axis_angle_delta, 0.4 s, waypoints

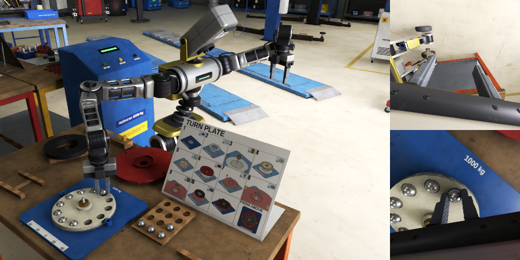R 191 -642 46, 0 0 -100, 57 82 0, 23. L 390 201 317, 0 0 -100, 97 -25 0, 70. Base. Camera 1100 -1151 793, -60 66 -45, 74 68 1

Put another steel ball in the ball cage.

right position: 0.0 0.0 -0.4; rotation: -0.90 -0.29 0.32 0.1; gripper: 1.7
left position: 0.0 0.0 0.0
base: 0.0 0.0 0.0
